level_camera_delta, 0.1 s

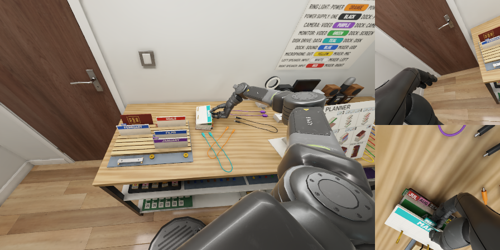R 165 509 616, -93 35 6, 35 93 -6, 8, tips 14 36 125, 24 59 126, 7 60 124, -10 43 56, -22 42 51. L -428 105 -19, 0 100 0, 50 0 -87, 96, tips 15 12 123, 21 -106 124, 4 -106 125, -13 -107 122, -28 -104 102. Base. Head -30 44. Camera 581, 1 71 70, 100 -1 0

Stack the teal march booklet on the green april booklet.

R515491497502497498502t500500500m500504502r500499500l501500501 L501500501 B500500500
